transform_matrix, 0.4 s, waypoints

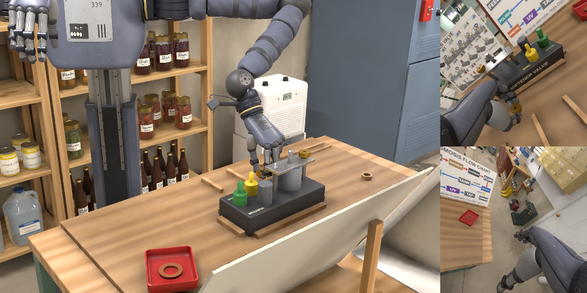R 507 -4 1224, 0 0 -100, 100 0 0, 96, tips 15 -12 123, 21 106 124, 4 106 125, -13 107 122, -28 104 102. L 387 443 892, 0 0 -100, -80 -59 0, 18, tips 15 -31 124, 23 -64 125, 6 -63 125, -10 -40 61, -21 -40 55. Base. Camera 1510 294 1445, -92 4 -40, 4 100 0
right matrix: 0.000 1.000 -0.002 0.507 1.000 0.000 -0.001 -0.004 -0.001 -0.002 -1.000 1.224; gripper: 0.096; thumb: 0.015 -0.012 0.123; index: 0.021 0.106 0.124; middle: 0.004 0.106 0.125; ring: -0.013 0.107 0.122; little: -0.028 0.104 0.102
left matrix: 0.595 -0.804 -0.002 0.387 -0.804 -0.595 -0.002 0.443 0.000 0.002 -1.000 0.892; gripper: 0.018; thumb: 0.015 -0.031 0.124; index: 0.023 -0.064 0.125; middle: 0.006 -0.063 0.125; ring: -0.010 -0.040 0.061; little: -0.021 -0.040 0.055
base: 0.000 0.000 0.000

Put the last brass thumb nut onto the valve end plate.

right matrix: 0.000 1.000 -0.001 0.507 1.000 0.000 0.000 -0.005 0.000 -0.001 -1.000 1.224
left matrix: 0.809 -0.587 -0.001 0.436 -0.587 -0.809 0.000 0.448 -0.001 0.001 -1.000 0.970; gripper: 0.003; thumb: 0.016 -0.048 0.119; index: 0.022 -0.056 0.123; middle: 0.005 -0.055 0.122; ring: -0.010 -0.041 0.058; little: -0.021 -0.040 0.053
